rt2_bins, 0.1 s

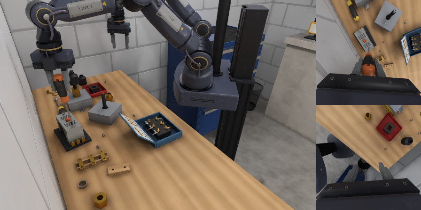R 481 1 1077, 0 0 -100, 100 0 0, 62. L 499 534 1099, 0 0 -100, -97 -25 0, 32. Base. Camera 68 1092 1425, 16 -83 -53, -98 -19 0

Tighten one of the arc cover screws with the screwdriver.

0 128 128 128 128 128 128 112 127 128 124 130 129 165 255 128 128 128
